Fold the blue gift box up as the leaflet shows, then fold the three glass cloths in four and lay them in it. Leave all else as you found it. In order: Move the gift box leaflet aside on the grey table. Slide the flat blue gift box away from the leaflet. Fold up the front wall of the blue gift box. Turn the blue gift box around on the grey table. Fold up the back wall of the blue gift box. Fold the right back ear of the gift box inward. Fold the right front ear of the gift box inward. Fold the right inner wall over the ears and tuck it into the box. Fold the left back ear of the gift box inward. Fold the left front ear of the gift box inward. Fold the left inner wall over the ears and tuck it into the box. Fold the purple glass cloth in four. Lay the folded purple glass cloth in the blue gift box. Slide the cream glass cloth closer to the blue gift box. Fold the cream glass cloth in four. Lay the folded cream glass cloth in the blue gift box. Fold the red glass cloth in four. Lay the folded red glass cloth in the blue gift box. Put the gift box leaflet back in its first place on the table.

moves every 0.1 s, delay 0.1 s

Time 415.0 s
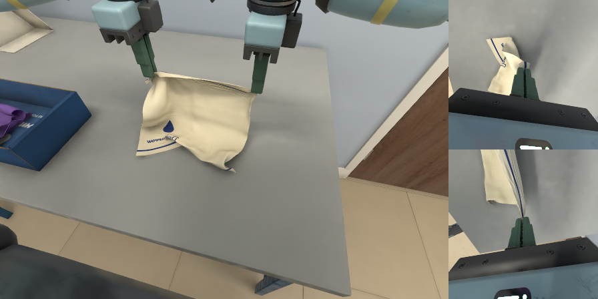C552 R513561331499600500525500597002e568518278 L460561346500600500525500597002e396524305 E514552

R504507518 L504507517
R504505518 L504506518500500499500
R505504518 L505505518e513499505
R505504518 L505504518500500500500e514498505
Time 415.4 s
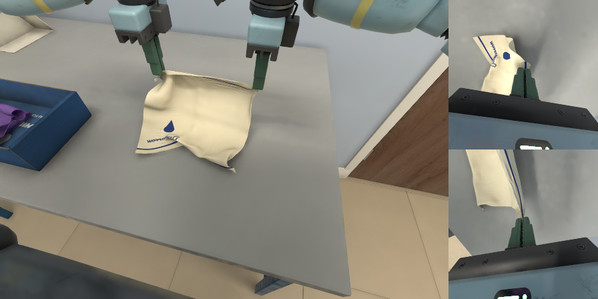C552 R514564339499600500525500597002e563520279 L462564353500600500525500597002e401526308 E514552

R505505518 L505504518e514500505
R504505518 L504505518e514501505
R503503514 L503504514
R502502510 L502503509
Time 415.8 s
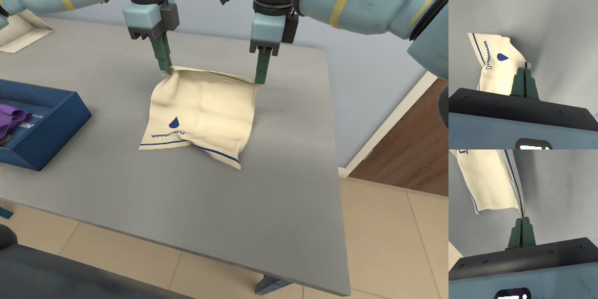C552 R516566347499600500525500597002e556522280 L464566361500600500525500597002e407526310 E514552

R502501505 L501501504
hold
hold
L500500500
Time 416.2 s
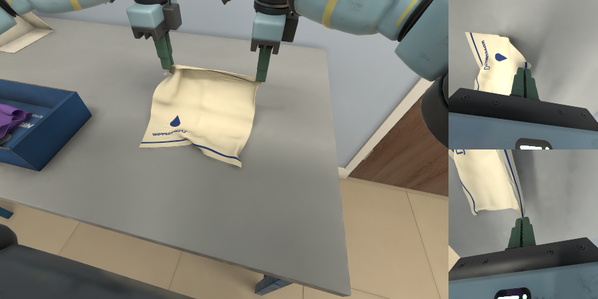C552 R517566349499600500525500597002e552523281 L465567363500600500525500597002e409526310 E514552

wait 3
R501500504502500499500 L501500504502500499500
R502501508505500498500 L502501508504500499500
R503501511507500498500 L503502512507500498500
R505501514508500498500 L505502514508500498500
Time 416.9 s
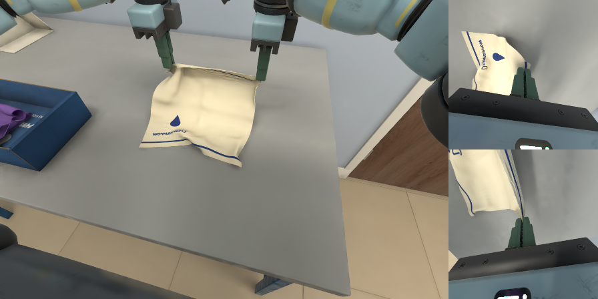C552 R517566350501600504525496597002e552523281 L465567365501600503525497597002e410526310 E514552

R505501516509500498500 L504501515509500498500
R505501516509501498500 L504501515509500498500
R504501515509501498500 L504501515509500498500
R504502515509500497500 L504501516509500498500
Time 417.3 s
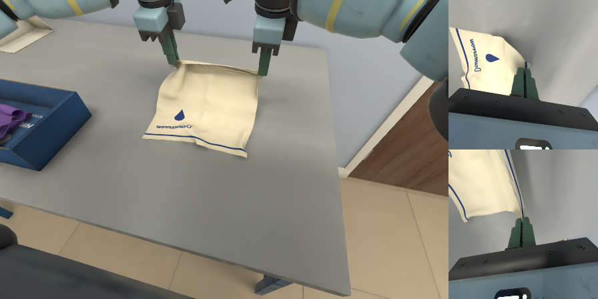C552 R519567357504599516525483595002e554523281 L467568371504599516525484596002e409527311 E514552

R505502516509500497500 L504501516509499497500
R505501516509500498500 L504502515509499497500
R505501516509500498500 L504502515509500498500
R504501515509500498500 L504501515509500498500e499499500
